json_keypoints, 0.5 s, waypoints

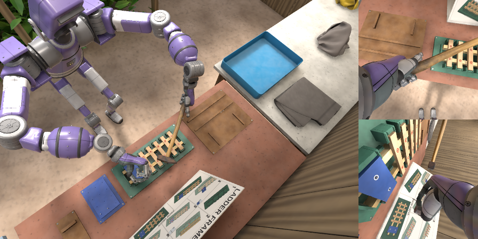R 765 -188 911, 79 -47 -40, 51 86 0, 0, tips 18 40 106, 19 51 108, 6 45 64, -10 42 57. L 622 178 882, -44 -54 -71, -72 -26 65, 0, tips 64 -97 79, 22 -38 63, 5 -41 52, -12 -41 47. Base. Camera 902 -226 1770, -23 37 -90, 75 65 8
{"right": {"points": [670.7, -132.0, 959.5, 760.0, -196.9, 911.4, 770.3, -179.8, 911.5], "thumb": [17.6, 40.1, 106.1], "index": [19.4, 51.2, 107.8], "middle": [6.4, 44.9, 64.3], "ring": [-10.1, 42.4, 56.9]}, "left": {"points": [675.1, 242.9, 967.8, 614.9, 175.0, 888.7, 629.2, 180.3, 875.8], "thumb": [63.7, -96.8, 78.7], "index": [22.2, -38.2, 62.7], "middle": [5.5, -41.2, 52.3], "ring": [-12.1, -40.8, 47.2]}, "base": [0.0, 0.0, 0.000]}

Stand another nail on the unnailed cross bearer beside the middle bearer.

{"right": {"points": [620.4, -78.7, 922.4, 729.6, -122.6, 897.0, 735.7, -103.1, 897.9], "thumb": [18.3, 43.3, 103.8], "index": [20.1, 48.1, 105.2], "middle": [6.4, 45.0, 64.4], "ring": [-10.1, 42.4, 56.8]}, "left": {"points": [684.3, 249.3, 960.8, 625.5, 181.2, 880.8, 639.9, 186.6, 868.0], "thumb": [64.4, -95.5, 80.0], "index": [22.4, -39.3, 58.5], "middle": [5.1, -44.7, 52.2], "ring": [-12.8, -41.1, 47.1]}, "base": [0.0, -0.2, 0.000]}
